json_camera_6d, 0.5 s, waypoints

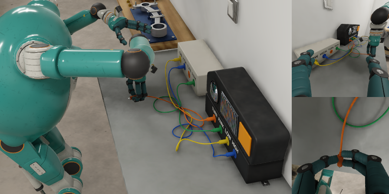R -42 5 1892, -7 86 50, 48 47 -74, 5, tips 0 -12 129, 12 10 131, -12 10 131. L -40 -260 2054, 73 53 -44, -68 45 -58, 126, tips 0 75 145, 12 -74 147, -12 -74 147. Base. Camera 1097, -4 -83 -55
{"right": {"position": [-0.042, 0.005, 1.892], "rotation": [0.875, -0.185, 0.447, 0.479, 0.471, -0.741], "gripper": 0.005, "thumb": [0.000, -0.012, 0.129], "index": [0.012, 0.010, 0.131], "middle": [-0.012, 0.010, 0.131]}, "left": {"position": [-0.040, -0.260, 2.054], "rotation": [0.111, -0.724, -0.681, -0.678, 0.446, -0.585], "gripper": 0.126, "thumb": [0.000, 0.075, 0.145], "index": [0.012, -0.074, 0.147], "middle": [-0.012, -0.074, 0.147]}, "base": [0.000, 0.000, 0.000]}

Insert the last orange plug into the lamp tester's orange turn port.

{"right": {"position": [-0.024, -0.025, 1.898], "rotation": [0.464, -0.428, 0.775, 0.885, 0.195, -0.423], "gripper": 0.000, "thumb": [0.000, 0.011, 0.110], "index": [0.012, -0.011, 0.116], "middle": [-0.012, -0.012, 0.116]}, "left": {"position": [-0.040, -0.260, 2.054], "rotation": [0.111, -0.724, -0.681, -0.678, 0.446, -0.584], "gripper": 0.126, "thumb": [0.000, 0.075, 0.145], "index": [0.012, -0.074, 0.147], "middle": [-0.012, -0.074, 0.147]}, "base": [0.000, 0.000, 0.000]}
